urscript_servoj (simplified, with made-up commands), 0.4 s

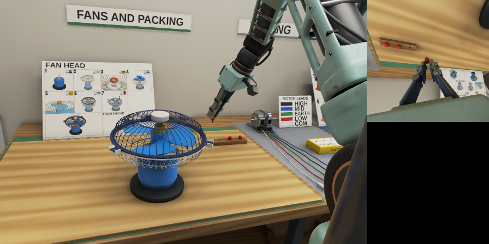R joints -10 41 -21 83 46 48 -75, 692 41 155, 34 29 -89, -66 75 0, 12. Torso joints 331. Base. Camera -163 246 447, 93 -11 -36, -9 -99 7
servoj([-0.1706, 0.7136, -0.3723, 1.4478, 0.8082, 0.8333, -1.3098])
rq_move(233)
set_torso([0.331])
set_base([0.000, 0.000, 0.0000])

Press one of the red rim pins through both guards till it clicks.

servoj([-0.2076, 0.5642, -0.3494, 1.4663, 0.7090, 1.0397, -1.4518])
rq_move(255)
